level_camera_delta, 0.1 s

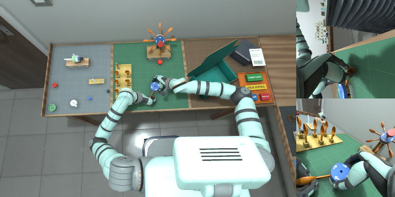R 45 936 340, -36 92 -15, -39 0 92, 49, tips 14 6 105, 17 68 105, 3 66 105. L 14 949 269, 26 81 53, -88 -2 47, 0, tips 17 -34 103, 19 -48 106, 1 -44 104. Base. Camera 967, 0 96 27, 100 0 0

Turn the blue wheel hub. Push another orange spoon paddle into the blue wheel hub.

R499501500500500500485t503515499i499491499m500495499 L501499499500500500522t495514500i499492499m501489501 B500500500
